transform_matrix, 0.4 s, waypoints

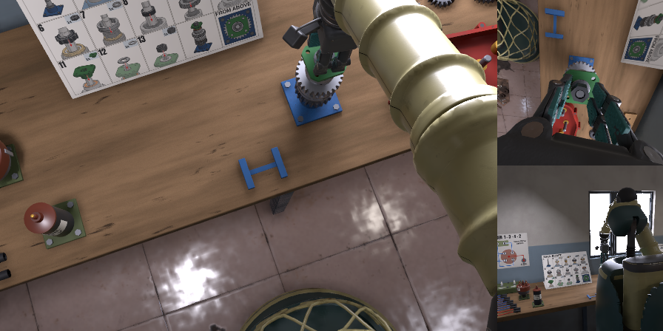R 677 -151 985, 0 0 -100, 99 -16 0, 39. Base. Camera 377 84 1822, 19 -6 -98, -32 -95 0
matrix: 0.158 0.987 -0.001 0.677 0.987 -0.158 -0.002 -0.151 -0.002 -0.001 -1.000 0.985; gripper: 0.039
base: 0.000 0.000 0.000

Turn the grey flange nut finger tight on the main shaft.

matrix: 0.002 1.000 -0.009 0.675 1.000 -0.002 0.000 -0.150 0.000 -0.009 -1.000 0.984
